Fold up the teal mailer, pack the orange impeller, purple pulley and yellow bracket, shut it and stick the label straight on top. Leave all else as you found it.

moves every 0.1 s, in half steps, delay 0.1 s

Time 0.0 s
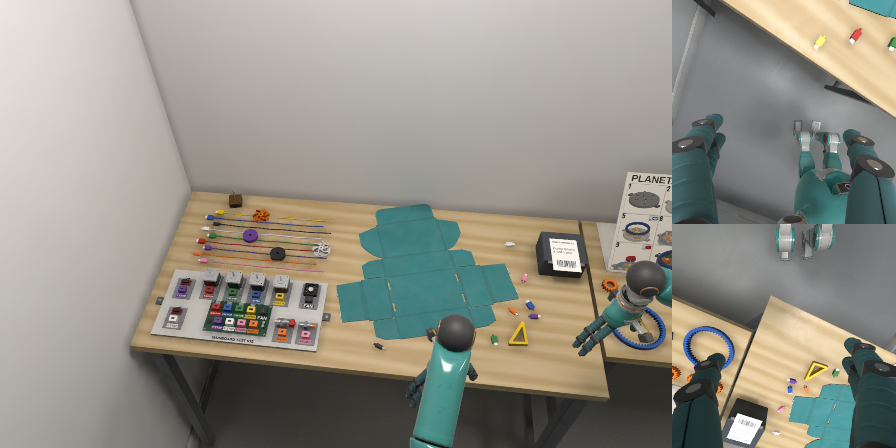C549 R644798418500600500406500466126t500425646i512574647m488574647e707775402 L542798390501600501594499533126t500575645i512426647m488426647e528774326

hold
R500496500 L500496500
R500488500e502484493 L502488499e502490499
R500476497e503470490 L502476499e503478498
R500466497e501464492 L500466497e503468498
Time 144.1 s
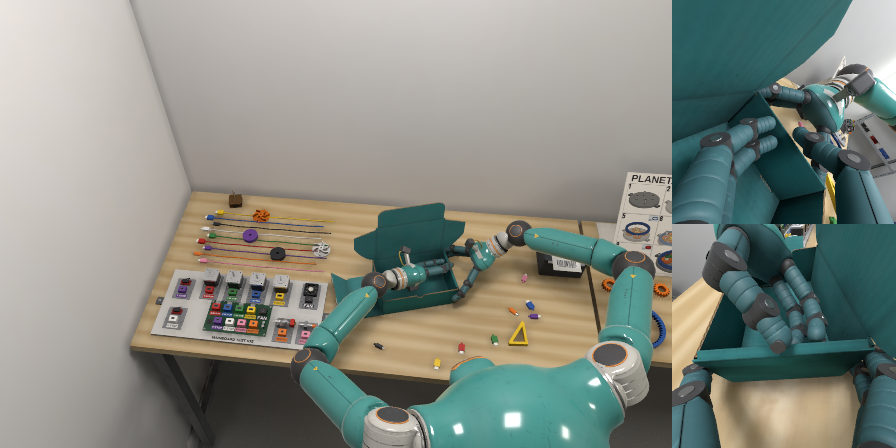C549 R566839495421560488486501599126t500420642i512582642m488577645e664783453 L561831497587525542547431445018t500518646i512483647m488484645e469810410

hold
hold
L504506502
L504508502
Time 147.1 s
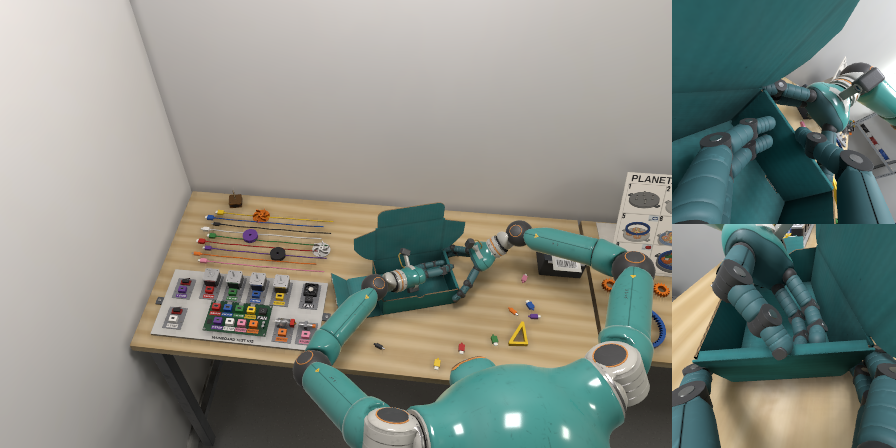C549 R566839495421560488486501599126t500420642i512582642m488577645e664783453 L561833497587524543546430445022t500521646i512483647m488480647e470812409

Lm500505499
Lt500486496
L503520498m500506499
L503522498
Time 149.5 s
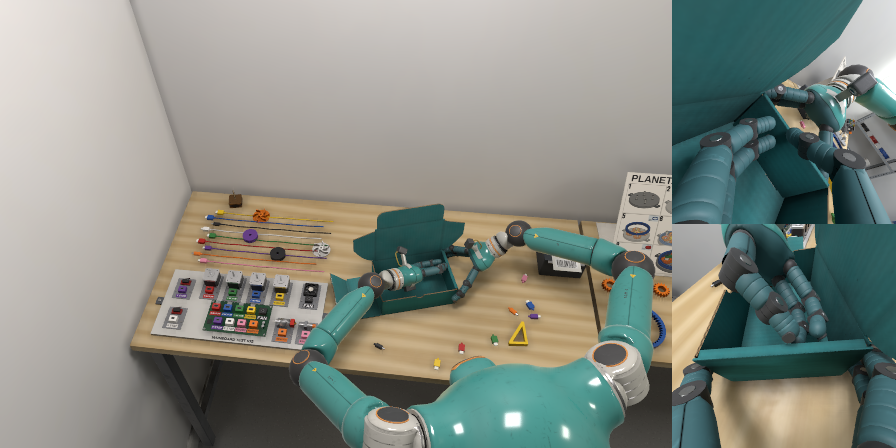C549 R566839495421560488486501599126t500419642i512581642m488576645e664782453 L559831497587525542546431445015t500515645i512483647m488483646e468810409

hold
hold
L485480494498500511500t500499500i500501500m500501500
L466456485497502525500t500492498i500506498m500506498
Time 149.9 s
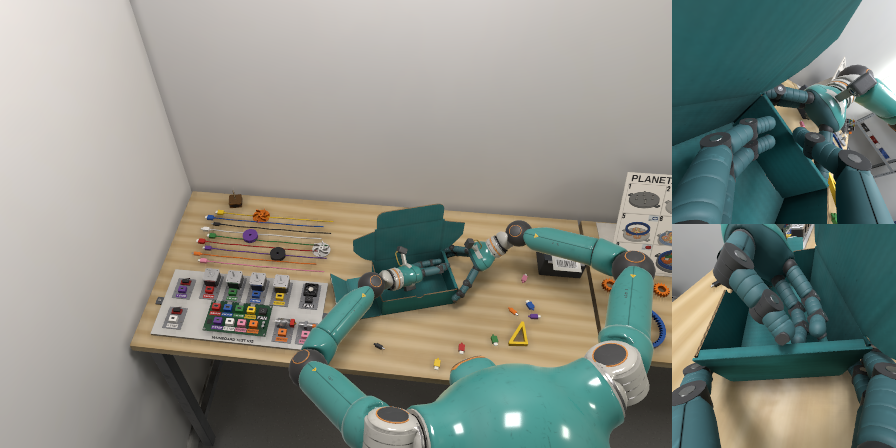C549 R566839495421560488486501599126t500419642i512581642m488576645e664783453 L558830496586528542549432445018t500518645i512483647m488483647e466807410

L445444474500506533500t500498500i500503500m500503500
Rm500482506 L429450463504510535500t500492497i500507498m500507498
L417454457509512536500t500502501i500499501m500498501
L411462455509512531500t500507501i500494501m500494501
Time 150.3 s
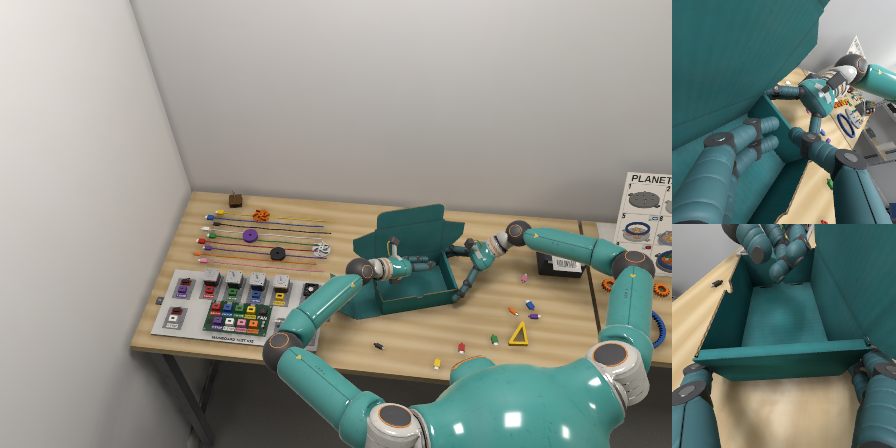C549 R566839495421560488486501599126t500419642i512581643m488576645e664783453 L543818489579548539561448440007t500512644i512488646m488488645e452784406

L407474460498502524500t500517502i500484501m500484501
L406482468485488516500t500517501i500484500m500484501e457438450
L409490479470474507500i500488500m500488500
L410496488463464501500
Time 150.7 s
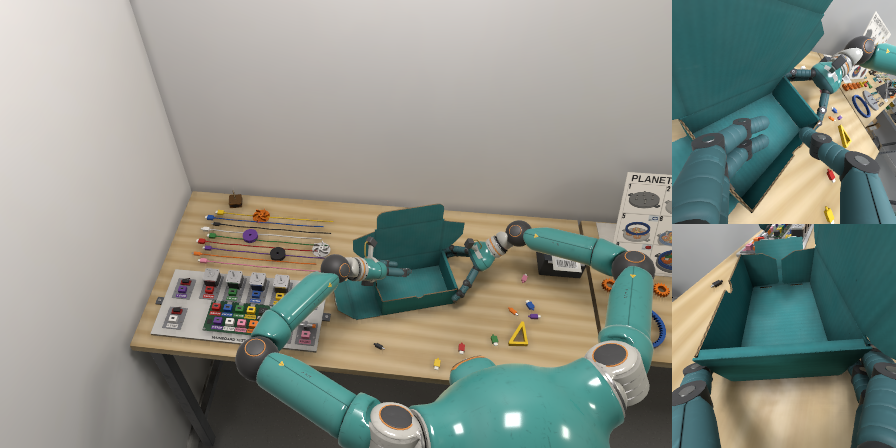C549 R566839495421560488486501599126t500419642i512581643m488576645e664782453 L522814482569561540572451451040t500529646i512472647m488472647e442771396

L410504490460460497500
L407508493462462499500
L405522494468472501500
L404536495474482502500
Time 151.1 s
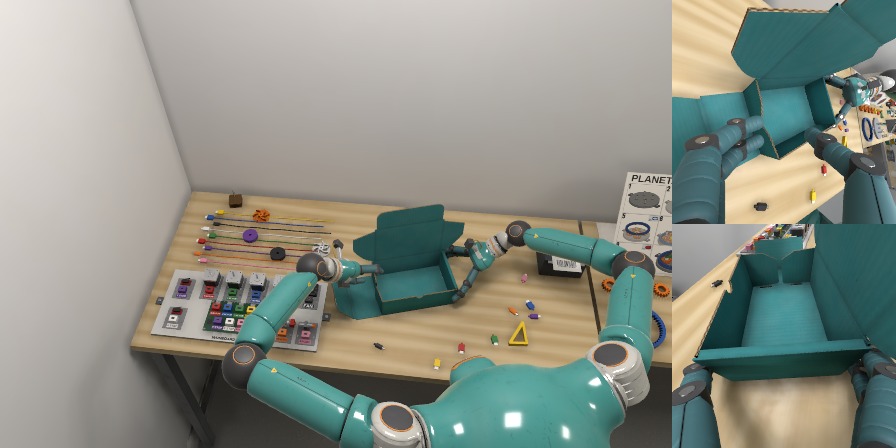C549 R566839495421560488486501599126t500419642i512581643m488576645e664783453 L504815480560570540579441484044t500531646i512470647m488470647e439766390

L404546495481490502500
L409548496487496502500
L422546496490498503500e499512498
L440536497491500502500
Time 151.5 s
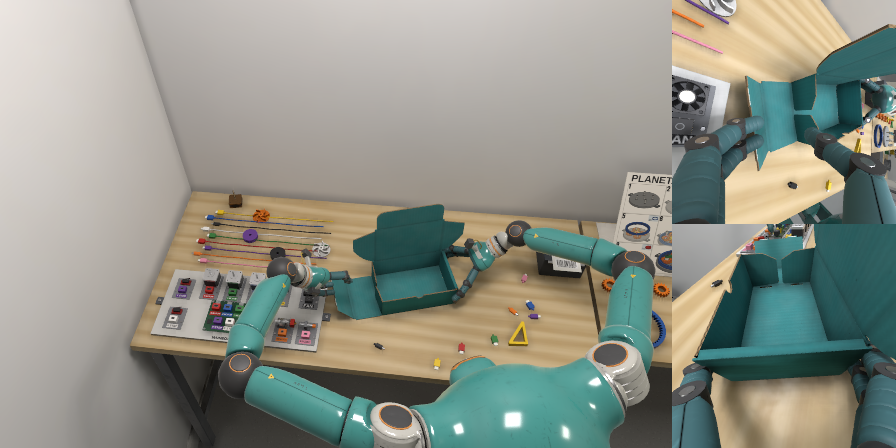C549 R566839495421560488486501599126t500419642i512581643m488576645e664783453 L483825478556576534581441497044t500531646i512470647m488470647e437769386

L466520498494500502500
hold
hold
hold
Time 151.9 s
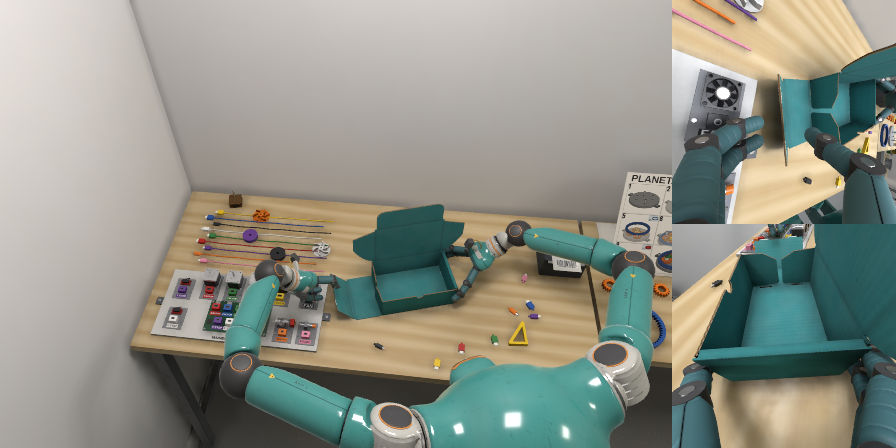C549 R566839495421560488486501599126t500419642i512581643m488576645e664782453 L477828478556577531581442499045t500531646i512470647m488470647e438770387

L504512505t500491500i500505500m500508500
L507522510501502502500t500490500m500510500
L511526512500502503500t500495500i500505500m500505500
L510524510t500495500i500505500m500505500
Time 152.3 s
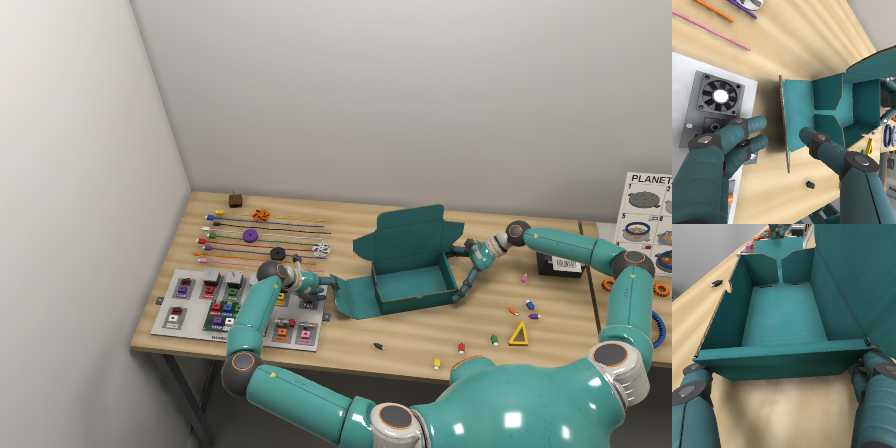C549 R566839495421560488486501599126t500419642i512581643m488576645e664782453 L478832479555578531582443499031t500523646i512474647m488477647e439772389

L513524508t500495500i500505500m500505500
L514524505i500505500
L516522505t500495500i500505500m500505500
L517518502t500495500i500505500m500505500
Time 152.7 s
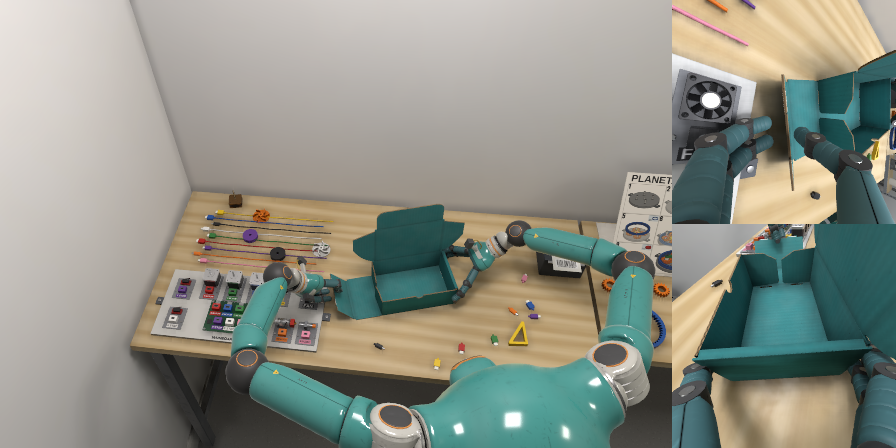C549 R566839495421560488486501599126t500419642i512581643m488576645e664782453 L481837481555578531582443499021t500519646i512480647m488482647e440775391

Rt500513505m500483505 L511510502t500495500i500505500m500505500
L503504500t500495500i500505500m500505500
Lt500495500i500505500m500505500
Lt500495500i500505500m500505500
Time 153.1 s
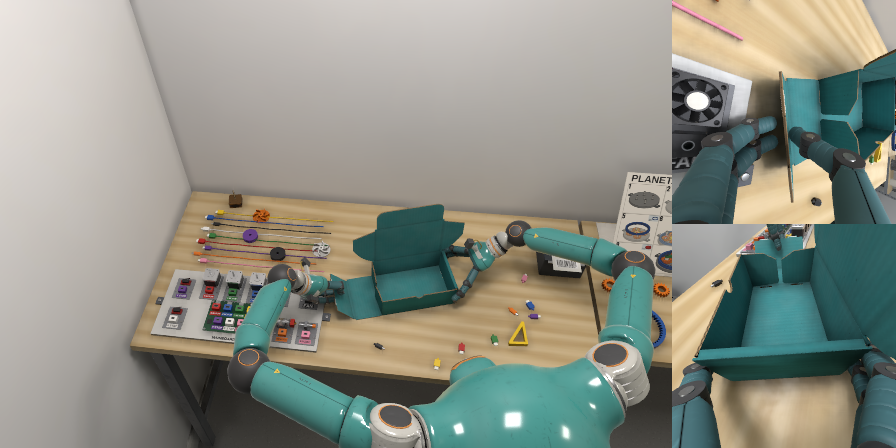C549 R566839495421560488486501599126t500420642i512581643m488576645e664782453 L483839481555578531582443499009t500513646i512485647m488487647e440775391

Lt500495500i500506500m500505500
Lt500495500i500506500m500505500
Lt500495500i500506500m500505500
L501498502500500503500t500497499i500502499m500502499
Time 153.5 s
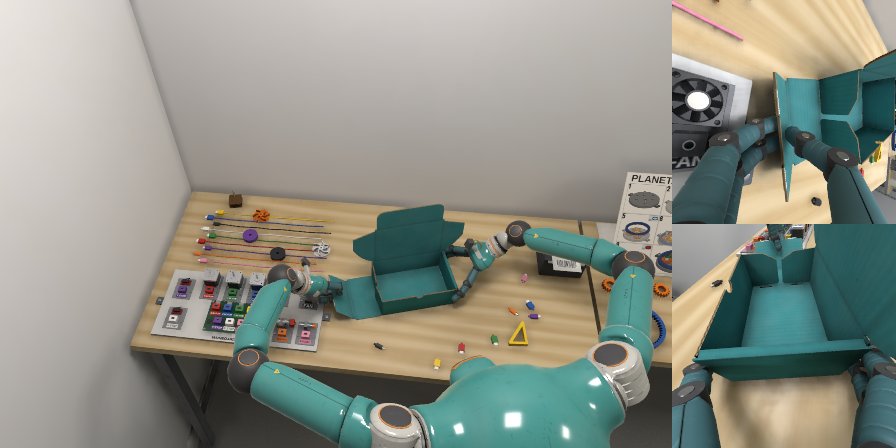C549 R566839495421560488486501599126t500420642i512581643m488576645e664783453 L482839481555578531582443499001t500509646i512489648m488492647e440775391

L510484503497498510500t500494496i500505497m500503498
L522466503498496517500t500490494i500508495m500506496
L531456504497494525500t500490495i500509496m500507497
L534456505496492531500t500490495m500507497
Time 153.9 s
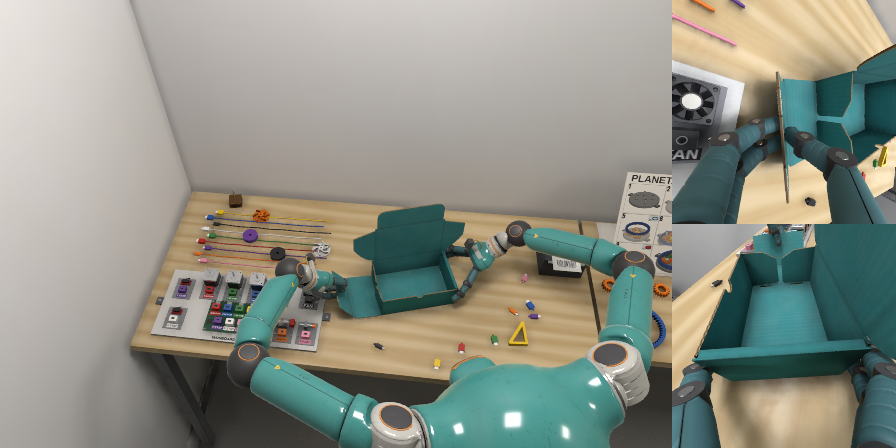C549 R566839495421560488486501599126t500420642i512581643m488576645e664782453 L485834481547583531587451501000t500507645i512490646m488493646e441771392

L538458504494492532500
L539460505493492533500
L543464507493492533500m500508497
L549468508495490534500e549452551
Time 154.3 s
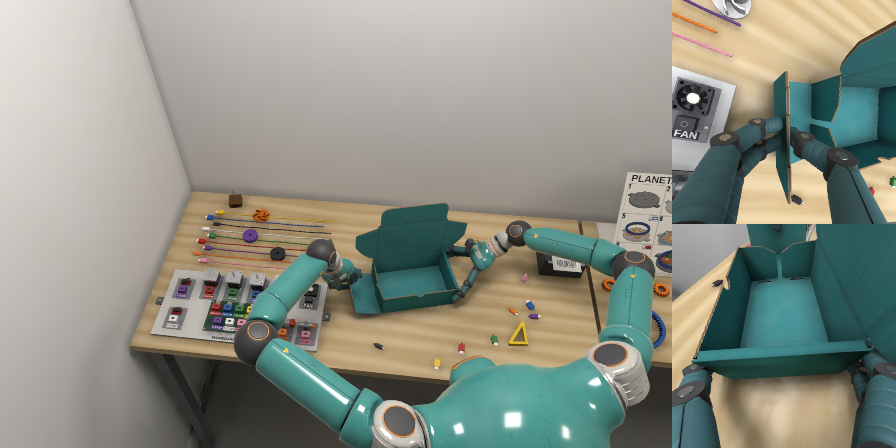C549 R566839495421560488486501599126t500420642i512581642m488576645e664783453 L494824483520594528597477510000t500508645i512491646m488492646e448757402

L553472507495490534500e557454555
L557476509494492532500i500505498m500508497e566462558
L560482510496492531500
L560484510497492530500
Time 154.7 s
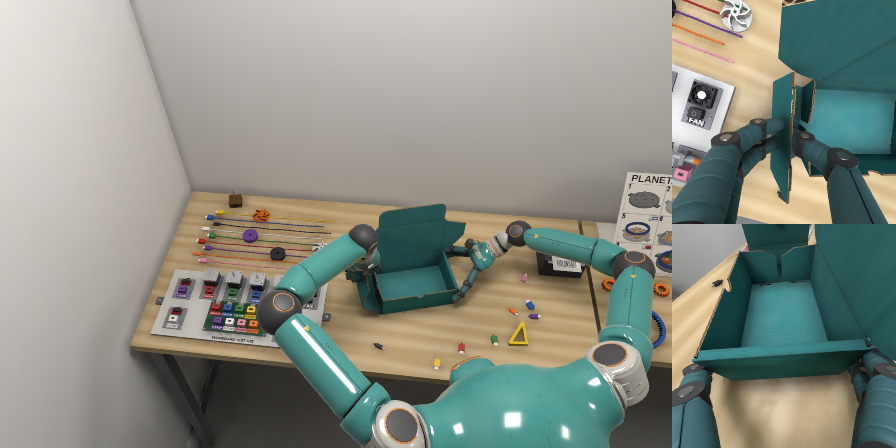C549 R566839495421560488486501599126t500420642i512581642m488576645e664783453 L505818485494597525599502516000t500508645i512492646m488491646e462748414

L559494508497492525500t500489495m500510497
L548498507496494518500t500492497i500503499m500508498
L511502502498498501500t500497499i500501500m500503499
L475504497502504483500t500501500i500499500m500499500
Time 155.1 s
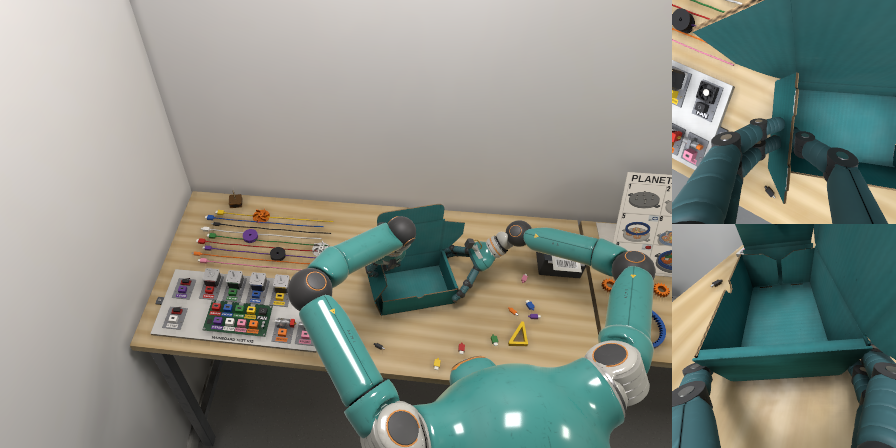C549 R566839495421560488486501599126t500420642i512581642m488576645e664783453 L513817486481596523597514520000t500509646i512493646m488491647e473746421

L451506492505506474500t500502499i500497500m500498500
Rt500514505 L448506491504506472500t500503499i500496500m500497500
L451508492503508475500t500504499i500495500m500496500
L454512492505508476500t500512500i500487501m500488500
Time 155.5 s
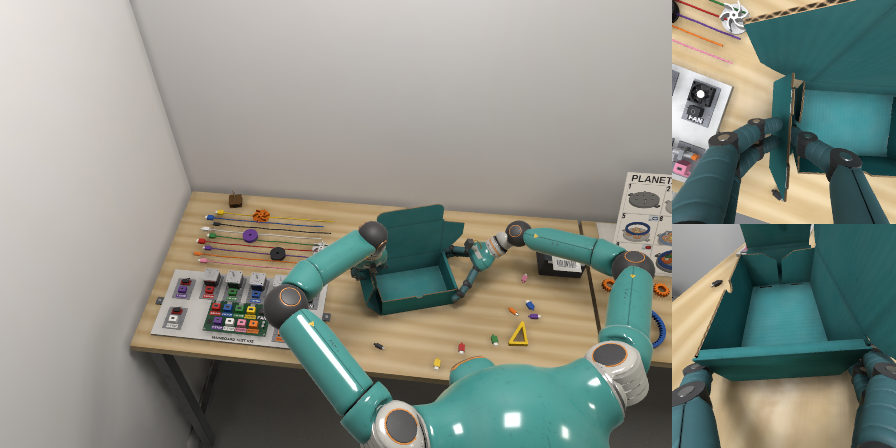C549 R566839495421560488486501599126t500420642i512581642m488576645e664783453 L503819484501596526599495515007t500512645i512489646m488488647e458750411

L452516493503506475500t500519500i500480501m500481500
L455514494503506478500t500518500i500481500
L466490495502504483500i500488500
L478464497502502489500
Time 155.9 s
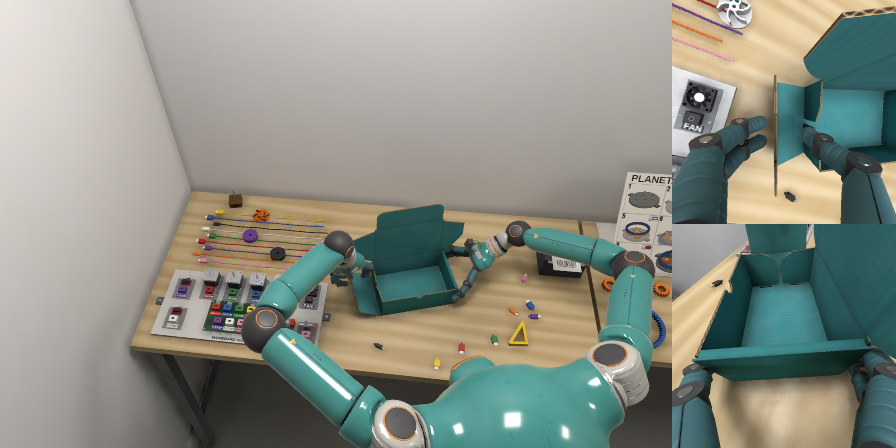C549 R566839495421560488486501599126t500420642i512581642m488576645e664783453 L495821483516595528597480511041t500530645i512471647m488471647e450754404

L479452496502502489500
L475458494505500486500
L465484487507496480500e471500455
L458508481509492473500
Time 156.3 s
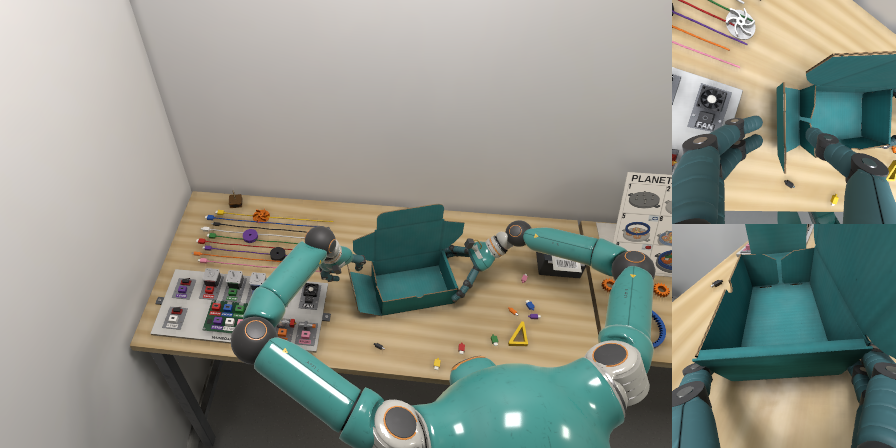C549 R566839495421560488486501599126t500421642i512581642m488576645e664783453 L489812481528591532594468510047t500533645i512469647m488469647e443753394

L454520479511490472500
L456524478511490472500
L458524477511490472500
L460522480511490474500
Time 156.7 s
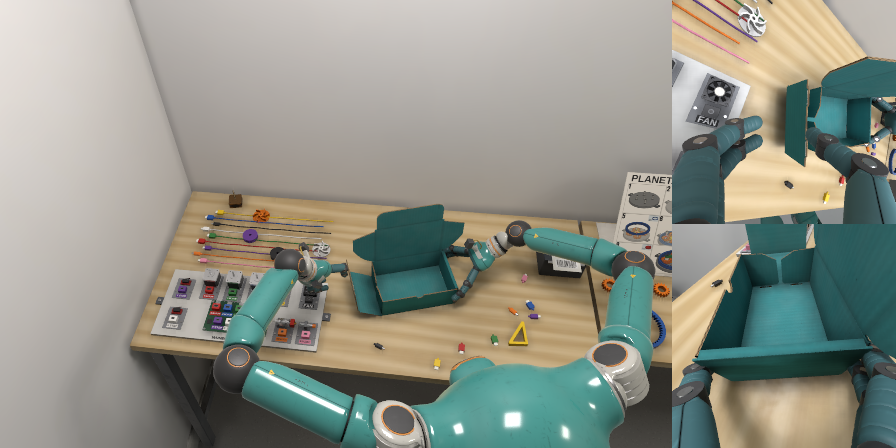C549 R566839495421560488486501599126t500421642i512581642m488576645e664783453 L479817476543580542584447513047t500533645i512469647m488469647e436759381

L474512489508494484500
hold
hold
hold
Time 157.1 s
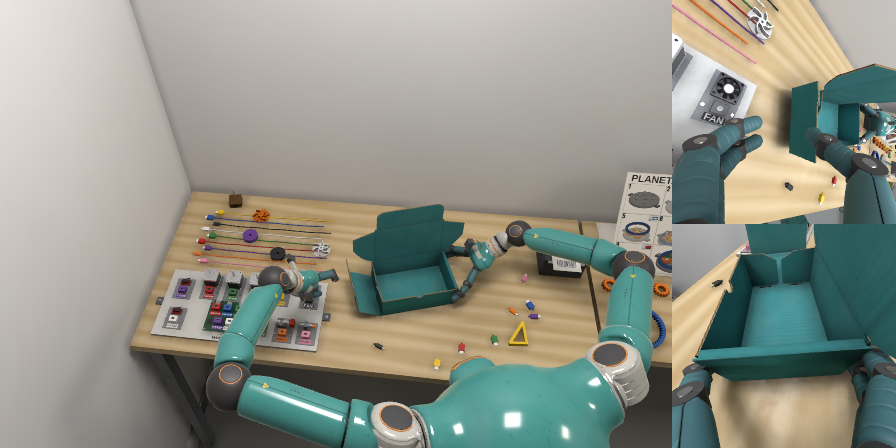C549 R566839495421560488486501599126t500421642i512581642m488576645e664783453 L476818475548575546580441513047t500533645i512469647m488469647e434761376

L508518501501500492500
L517534502501500482500
L520542503503500478500
L521540504504500479500
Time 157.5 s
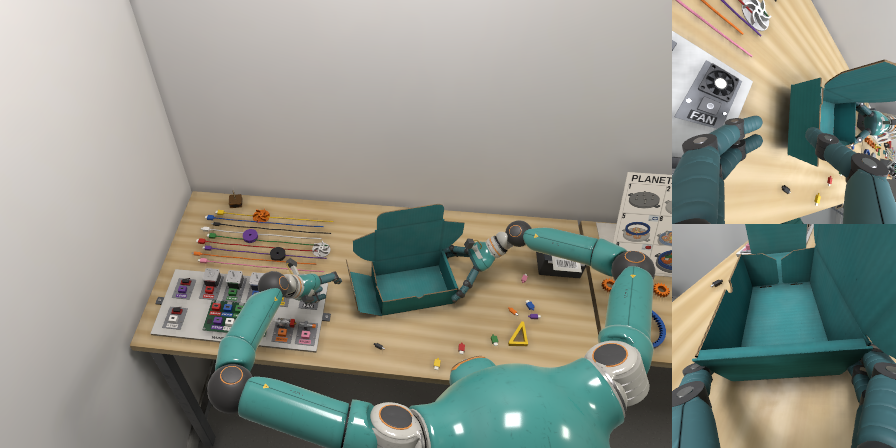C549 R566839495421560488486501599126t500421642i512581642m488576645e664783453 L479823476554570547574434513047t500533645i512469647m488469647e434764377

L522540503502500483500
L524538505502500486500
L524538505
L525532503
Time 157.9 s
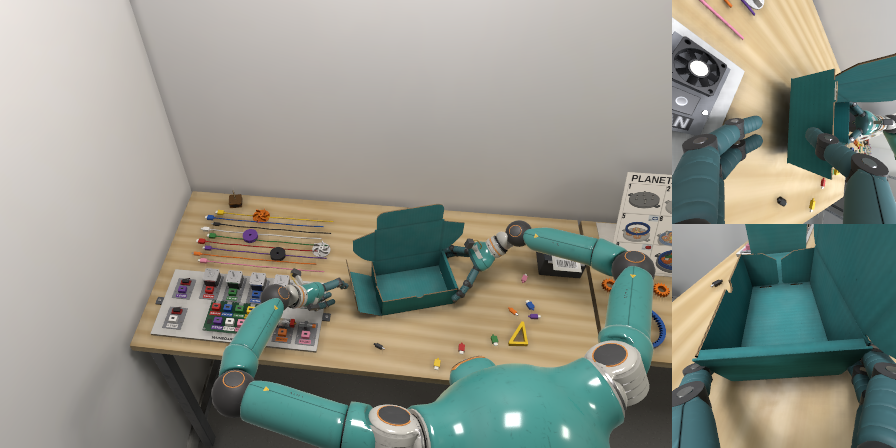C549 R566839495421560488486501599126t500421642i512581642m488576645e664783453 L485833477562562548566426511047t500533645i512469647m488469647e434774379

L531508504
L535488503
L539478505e505478514
L539480505e505478516
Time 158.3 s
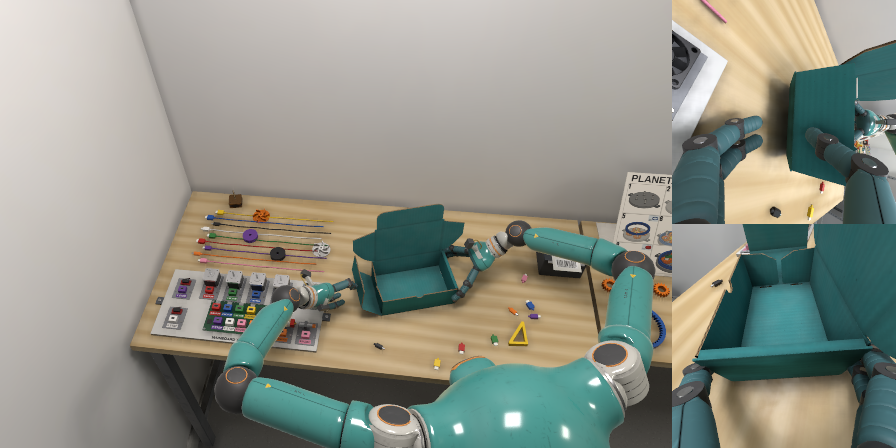C549 R566839495421560488486501599126t500421642i512581642m488576645e664783453 L492832478562562548566426511047t500533645i512469647m488469647e435773381

L540482507e506484518
L542490506e507490520
L543488507e510488520
L545496506t500500501e511492524
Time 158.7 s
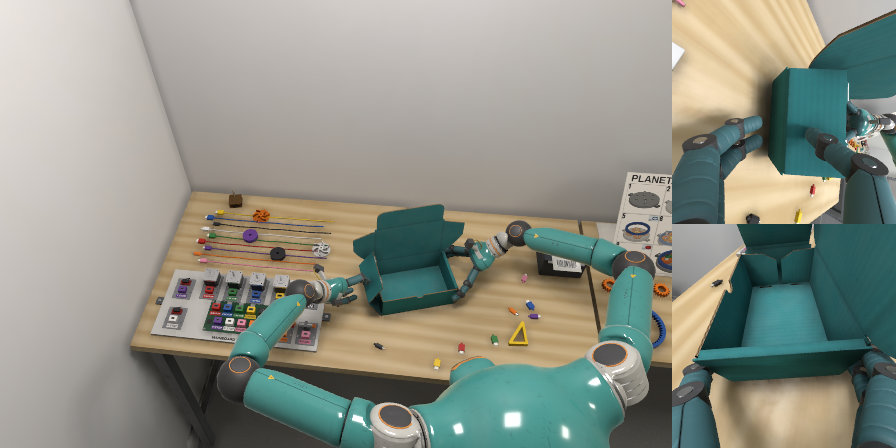C549 R566839495421560488486501599126t500421642i512581642m488576645e664783453 L501829479562562548566426511047t500532645i512469647m488469647e437770386

Rt500514506i500495502 L546500508e512492526
L545508506t500498500i500502500m500502500e513494528
L543506507500500503500t500496499i500503499m500503499
L539512505499500508500t500493498i500506499m500506499
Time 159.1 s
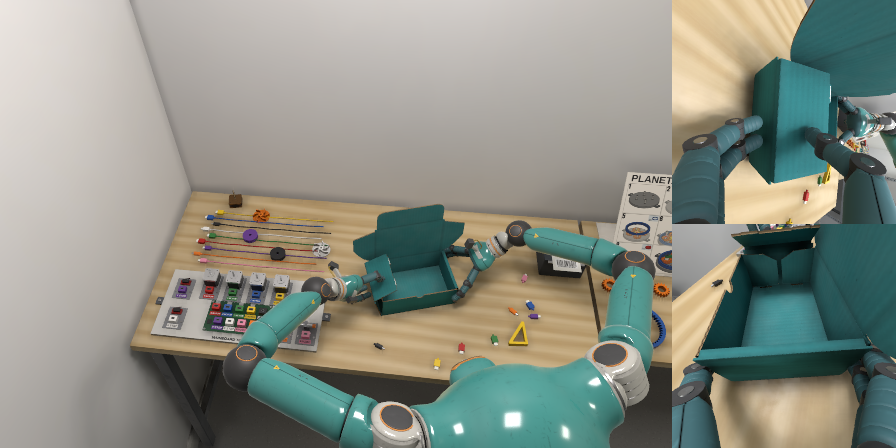C549 R566839495421560488486501599126t500420642i512580642m488576645e664783453 L511829481561563548567426511045t500531645i512470646m488469647e440768392

L530510503496500518500
L517508502495500526500t500496499i500503500
L511510502494500532500
L508512501494500532500
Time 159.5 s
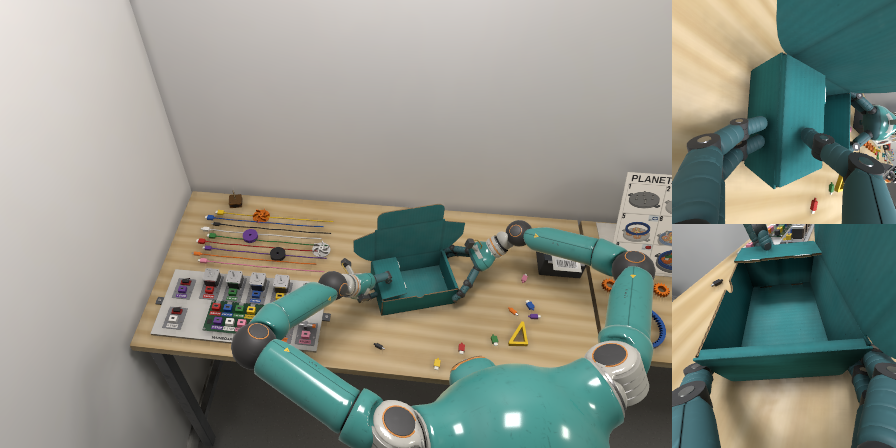C549 R566839495421560488486501599126t500420642i512580642m488576645e664783453 L514831481549574546579440513037t500527644i512474646m488472646e446756400

L507512500494500532500t500497500i500502500m500504500e545446539
L506514501495500534500m500504500
L503514500497500532500i500502500
L502514499498498527500t500498500i500502500m500504500
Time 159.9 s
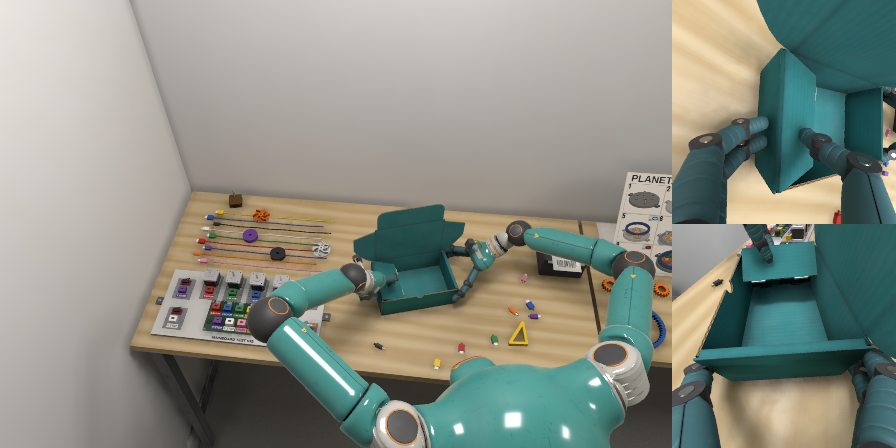C549 R566839495421560488486501599126t500420642i512580642m488576645e664783453 L515833481530585544591460514032t500524644i512476646m488475646e455747407

L500510500498498517500t500498500i500503500
hold
Lt500498500
Lt500497500m500502500
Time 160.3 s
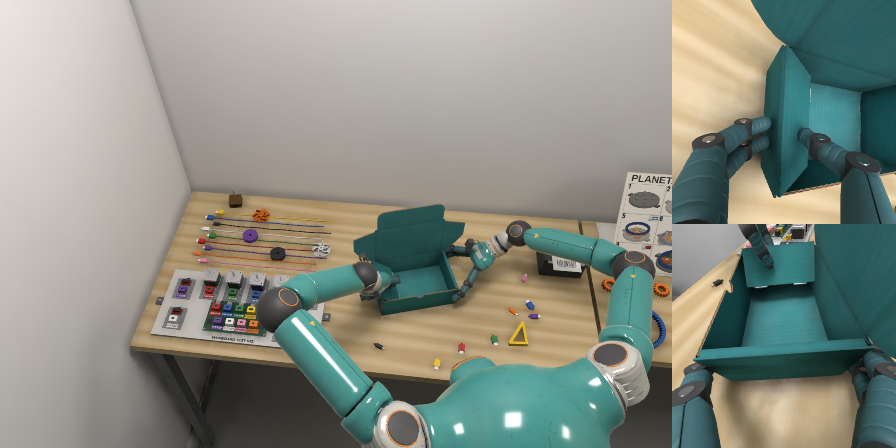C549 R566839495421560488486501599126t500420642i512580642m488576645e664783453 L515834481524587543593467515029t500523644i512478646m488477646e458745409

Li500501500m500503500
L500506500500500503500
L500510500501500512500i500502500m500504500
L500514500502498519500t500497500
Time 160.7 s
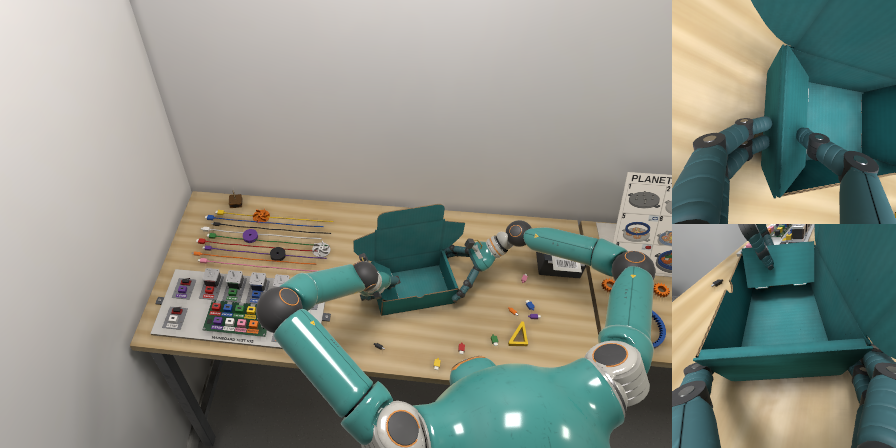C549 R566839495421560488486501599126t500420642i512580642m488576645e664783453 L515834481520588544594470515026t500521644i512479646m488478646e459745410

L500516500501498522500i500502500
L497518500503498520500t500496499i500503499m500504499
L496518498503498518500t500495499i500504499m500505499
L496518498504498515500t500495499i500504499m500506499
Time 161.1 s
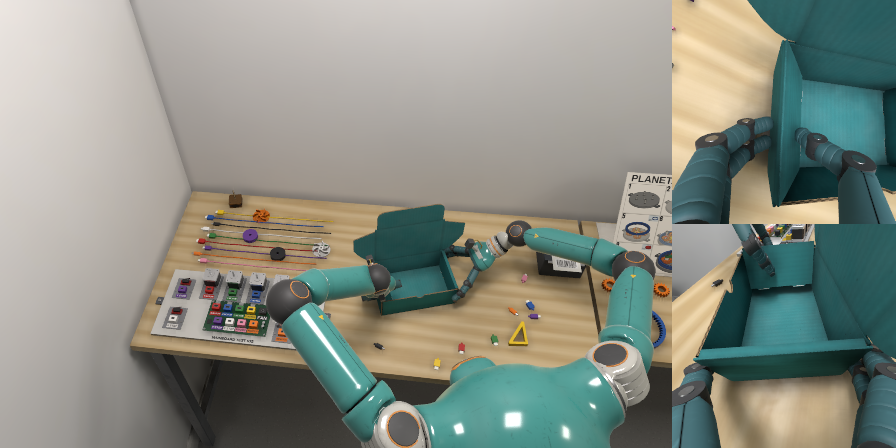C549 R566839495421560488486501599126t500420642i512580642m488576645e664783453 L515837481508589546597483516022t500519644i512481645m488480646e463744413

L493518498504498512500t500495499i500504499
L490520497504498509500t500494499i500504499m500505499
L490522497505498506500t500493498i500504499m500505499
L488520497505498506500t500492498i500504499m500505499e502510506
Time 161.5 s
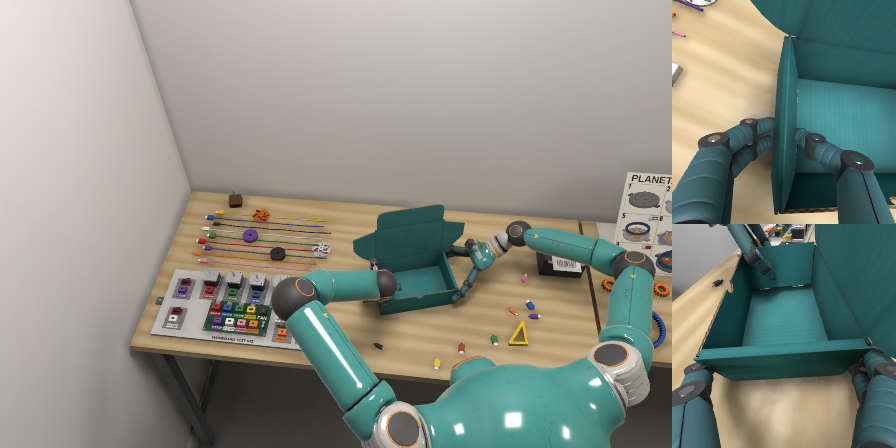C549 R566839495421560488486501599126t500421642i512580642m488576645e664783453 L514839481501587550598490516016t500517643i512485645m488484645e465746416

L490518497506498511500t500491498i500504499m500505499e510506510
L493514498505498514500t500491497i500505499m500505498
L493510498507498510500t500490497i500505499m500506498
L492510499506498505500i500507498m500507498
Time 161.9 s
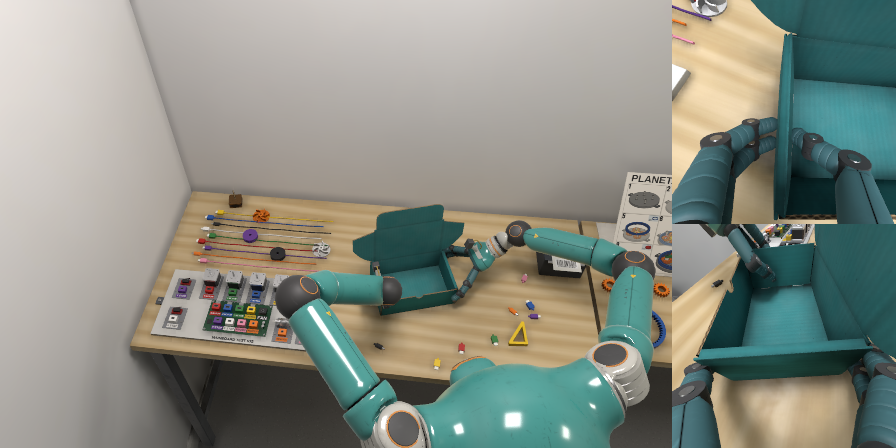C549 R566839495421560488486501599126t500421642i512580642m488576645e664783453 L514840481495584554599496516012t500515643i512486644m488486645e467746417

Lt500489496i500507498m500507498
Lt500488496i500508498m500507498
Lt500487495m500508498
Lt500487495i500509497m500509498
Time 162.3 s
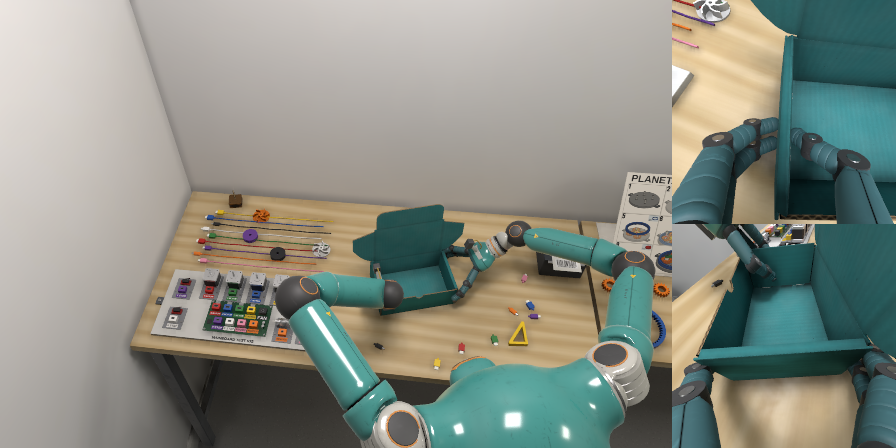C549 R566839495421560488486501599126t500421642i512580642m488576645e664783453 L513840481494583556599496516009t500514643i512488645m488487644e467747417

Lt500486494i500510496m500510497
Lt500485494i500511496
L496508501498500504500t500484493m500511496
L496508501498500507500
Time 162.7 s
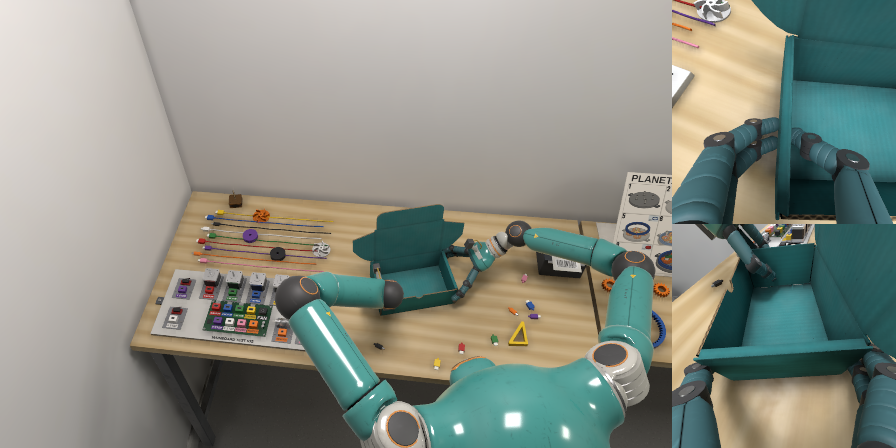C549 R566839495421560488486501599126t500420642i512580642m488576645e664783453 L513840481493583556599498516008t500513643i512489645m488488645e467747418

L497508500497500510500t500483492i500512495m500512496
L497508500498498511500t500482492i500513495
L497508500498498507500t500482491i500514494m500513495
Lt500481491i500515494
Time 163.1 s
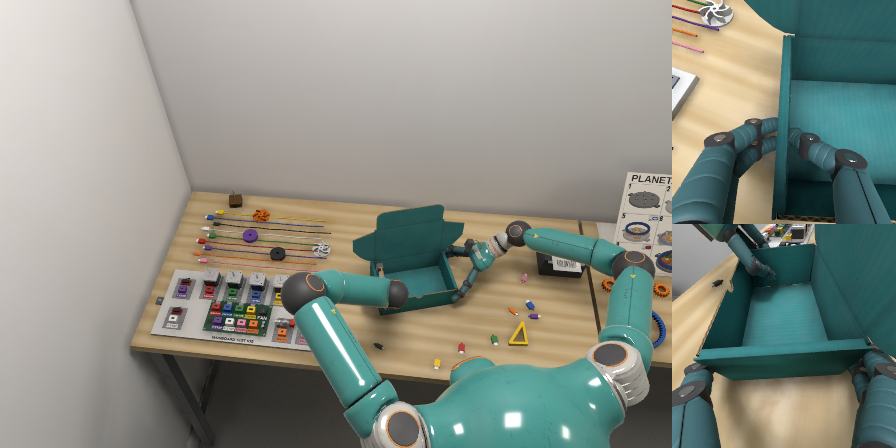C549 R566839495421560488486501599126t500420642i512580642m488576645e664783453 L513840481488583555599504516006t500511643i512489645m488489645e470746419

L496508501498500501500i500516493m500514494
Lt500480490i500517493m500515494
hold
Lt500479489i500517492m500515494
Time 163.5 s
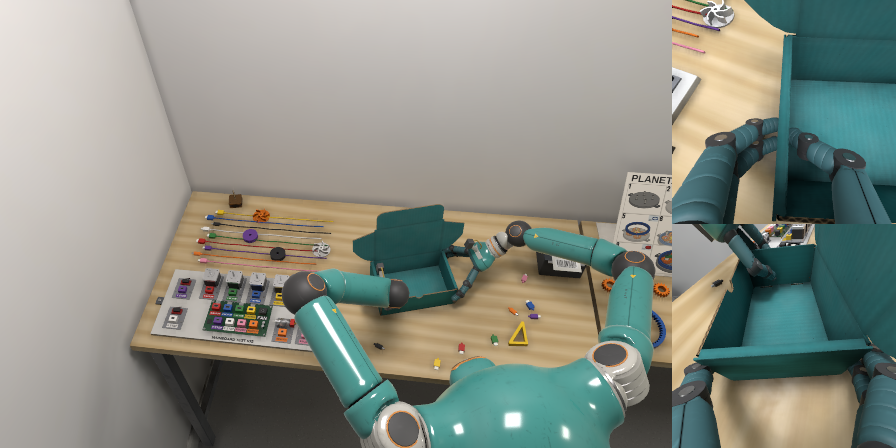C549 R566839495421560488486501599126t500420642i512580642m488576645e664783453 L513841481487583555599504516003t500510643i512490644m488490644e470746419

Rt500509504i500497502m500489504
Rt500501501i500500501m500498501 L500508500498500501500t500478487i500518491m500516493
Rt500499499i500501499m500501499 L500508500498500504500
Rt500498498i500502498m500503498 L500508500498500504500t500477487i500520491m500517493
R497502500t500497498i500503497m500503498 L500508500498500504500
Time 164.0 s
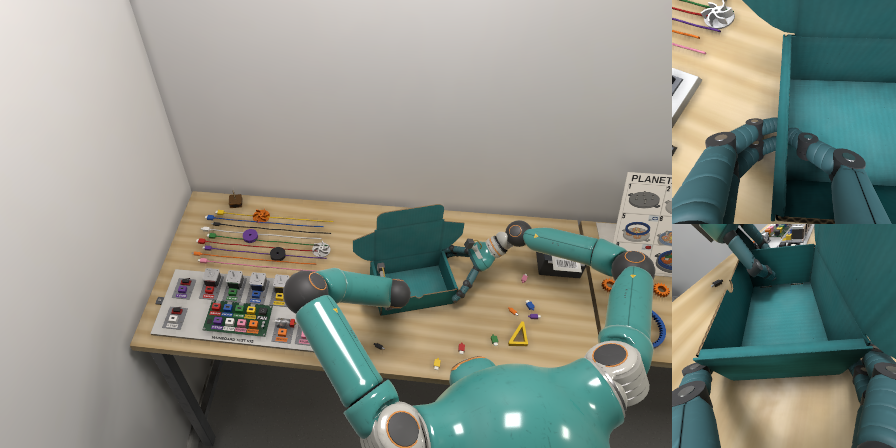C549 R566839495421560488486501599126t500418641i512582641m488578644e664783453 L513841481486582555598506516003t500510643i512490644m488490644e471746420

R497504500497502500500t500497498i500504497m500504498 L500510500498500504500
R503500500497504500500t500496498i500502499m500504498 L500510500498500504500
R521488502502504499500i500499501m500504498
R536478498505502496500i500499501m500503498 L500510500
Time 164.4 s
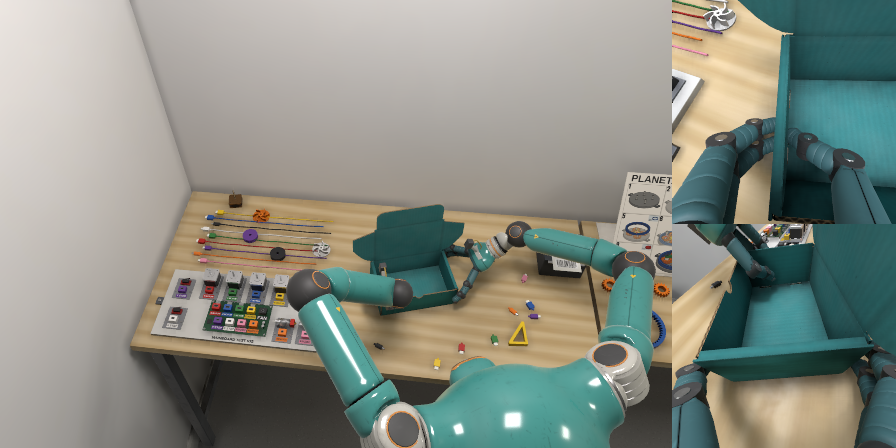C549 R567838495421561490488502599126t500414639i512585639m488582642e665782453 L513841481483582554598509516003t500510643i512489645m488490644e473746421

R542472489506502495500 Li500521489
R537470479510504493500m500502499
R531472471511508492500i500501500
R524474472508508494500t500507504i500495503m500493504
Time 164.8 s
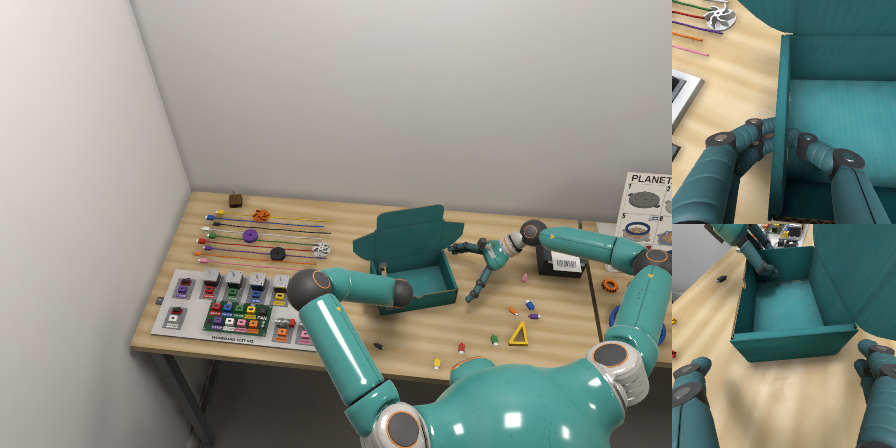C549 R575833492424564495491496599126t500413638i512584640m488584640e672776449 L513841481483582554598509516003t500509643i512489645m488490644e473746421

R508478481503504498500t500512507i500489506m500487506
R494478492503502500500i500488506m500487506
R486474495t500509504i500489504m500489503
R485472494500504500500t500507502i500491502m500490501
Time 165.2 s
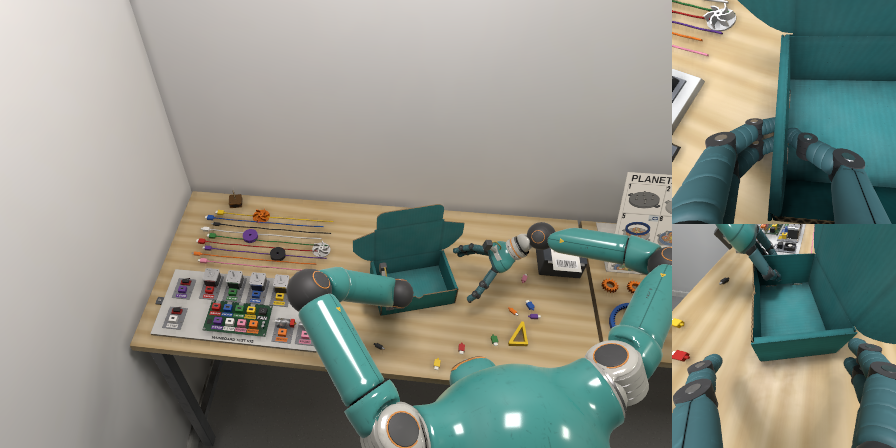C549 R576827488424566501494492600126t500424644i512575645m488573646e677769445 L513841481483582554598509517003t500509643i512489645m488490644e473746421

R482470493498506501500t500506501i500486501m500487501
R479472496495508504500t500505500i500487500m500488500e494478502
R475474497491512504500t500507500i500488500m500488500
R473478498488514504500t500510500i500489500m500489500
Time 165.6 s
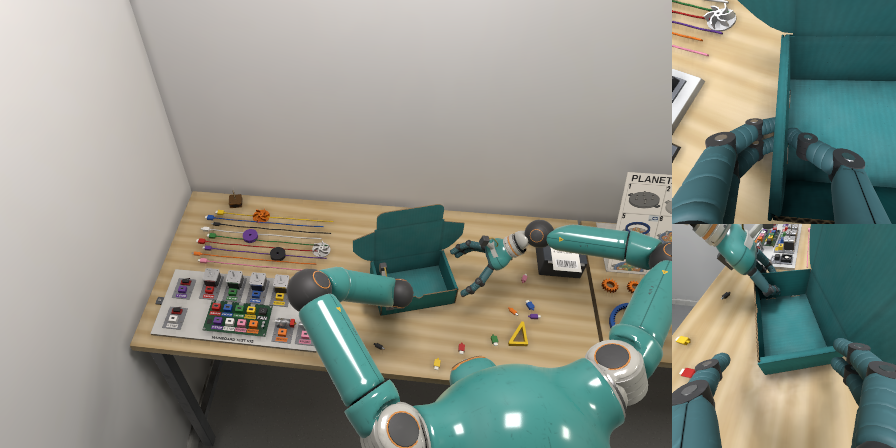C549 R571820486423564503500495600111t500431646i512560647m488559647e677765446 L513841481483582554598509517003t500510643i512489645m488490645e473746421

R473488498485514504500t500510500i500488500m500488500
R473490501484514505500t500509499i500488500m500488500
R474492502484514505500t500508499i500488500m500488500
R475492504484514505500t500508500i500488500m500488500
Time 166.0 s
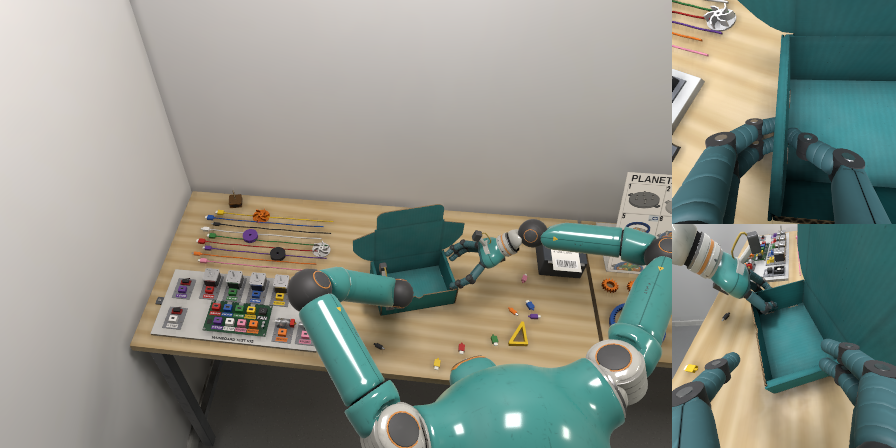C549 R565817486421562504512508599083t500444645i512545647m488544647e673763448 L513841481483582554598509516003t500509643i512489645m488490645e473746421

R474494502484514505500t500509500i500488500m500488500
R474494502485514504500t500510500i500488500m500488500
R477494502485514504500t500511500i500488500m500488500
R477496502484514505500t500510500i500488500m500488500
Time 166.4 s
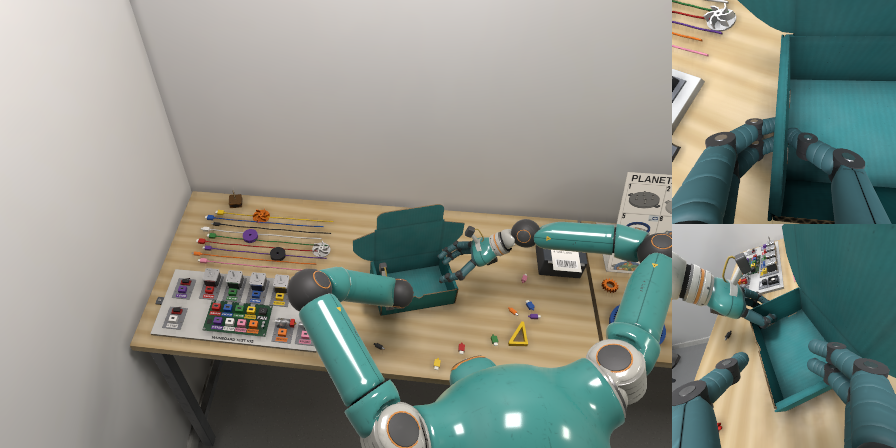C549 R559816486420560505521520596059t500455646i512531647m488530647e670762450 L513841481483582554598509516003t500510643i512489645m488490645e473746421

R474496502484516505500t500511500i500488500m500488500
R472498503484514505500t500512500i500493500m500495500
R471498502485514506500t500512500i500495500m500494500
R471500505485514506500t500512500i500496500
